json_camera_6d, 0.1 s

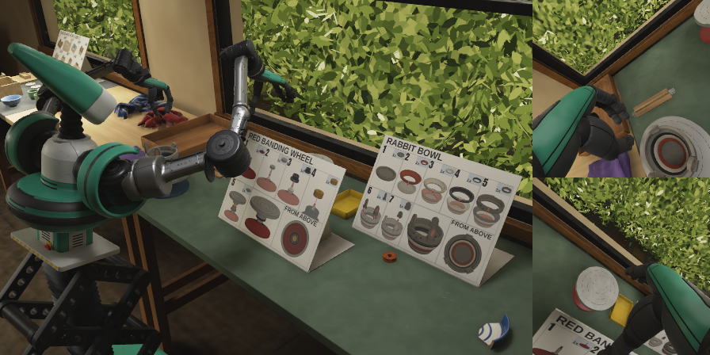R 10 -218 1663, 6 89 46, 74 -35 57, 96, tips 15 -22 117, 21 117 119, 4 116 119, -13 117 115, -29 114 95. L -362 -232 1875, 6 88 46, -71 36 -60, 24, tips 15 -27 124, 24 -66 126, 7 -66 125, -10 -40 66, -22 -39 60. Base. Camera 1713, -6 -89 -45
{"right": {"position": [0.010, -0.218, 1.663], "rotation": [-0.669, -0.304, 0.678, 0.741, -0.348, 0.575], "gripper": 0.096, "thumb": [0.015, -0.022, 0.117], "index": [0.021, 0.117, 0.119], "middle": [0.004, 0.116, 0.119], "ring": [-0.013, 0.117, 0.115], "little": [-0.029, 0.114, 0.095]}, "left": {"position": [-0.362, -0.232, 1.875], "rotation": [0.700, 0.294, -0.651, -0.712, 0.365, -0.600], "gripper": 0.024, "thumb": [0.015, -0.027, 0.124], "index": [0.024, -0.066, 0.126], "middle": [0.007, -0.066, 0.125], "ring": [-0.010, -0.040, 0.066], "little": [-0.022, -0.039, 0.060]}, "base": [0.000, 0.000, 0.000]}

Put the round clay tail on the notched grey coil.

{"right": {"position": [0.009, -0.219, 1.663], "rotation": [-0.669, -0.304, 0.678, 0.740, -0.349, 0.574], "gripper": 0.096, "thumb": [0.015, -0.023, 0.117], "index": [0.021, 0.119, 0.116], "middle": [0.004, 0.116, 0.119], "ring": [-0.013, 0.116, 0.116], "little": [-0.029, 0.114, 0.095]}, "left": {"position": [-0.411, -0.236, 1.860], "rotation": [0.695, 0.297, -0.654, -0.717, 0.356, -0.600], "gripper": 0.024, "thumb": [0.015, -0.027, 0.124], "index": [0.024, -0.066, 0.126], "middle": [0.007, -0.066, 0.125], "ring": [-0.010, -0.040, 0.065], "little": [-0.022, -0.039, 0.060]}, "base": [0.000, 0.000, 0.000]}
